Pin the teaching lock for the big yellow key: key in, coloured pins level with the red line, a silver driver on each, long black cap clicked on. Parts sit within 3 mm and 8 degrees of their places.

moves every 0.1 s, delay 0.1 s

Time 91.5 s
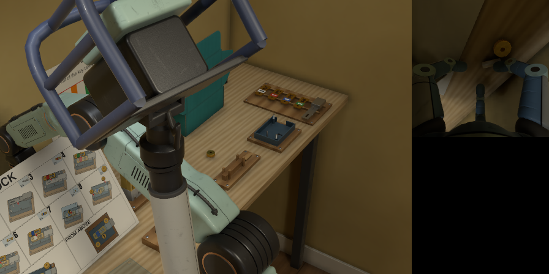C535 R391771553504600503419502558050t500466635i529516634m471517635e449667506

R489504496500506502500t500502499i497498499m503498499
R493505497500504502500
R497506499t500498501i499499500m501499500
R499506500t500501499i495497497m505497497
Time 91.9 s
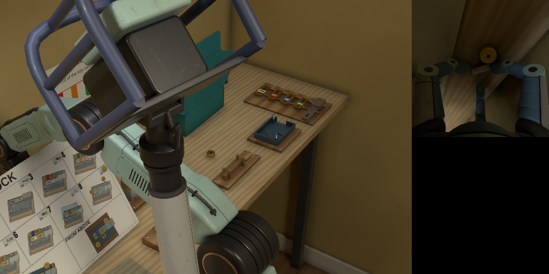C535 R386773551502600503424500565041t500471633i524514633m476514633e447670505

R500506500t500501500i500501500m500500499
R502503500500501500500i501500500m499500500
R503501500500502500500t500501500
R504500500500503500500
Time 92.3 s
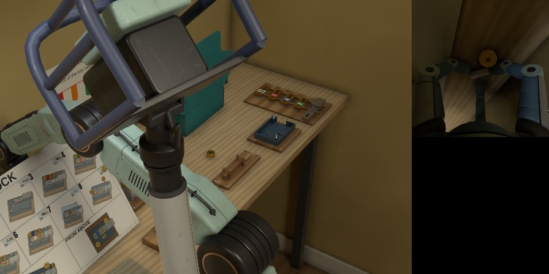C535 R387775551502600502424500565038t500472633i523514632m477513631e446670505

R505500500499504499500
R505500500499504499500
R505500500500504499500
R505500500500505499500
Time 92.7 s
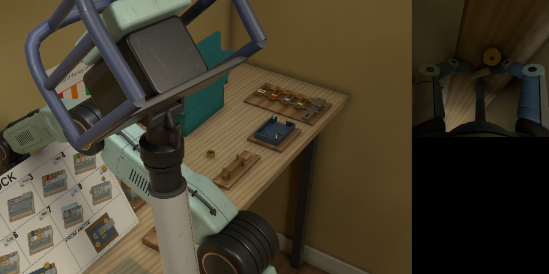C535 R388775551503600501428501569040t500472633i524514632m476514632e447669506

R505500500499504499500
R505500501499503499500i500501501
R504500501
R504500501
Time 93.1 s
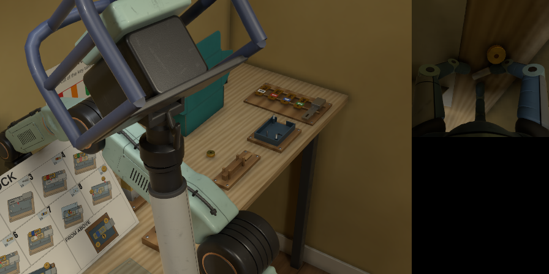C535 R391775551505600501432503573040t500472633i525514632m476514632e448668506

R503500500500500499500
R502501500
R501501500i499500500
hold
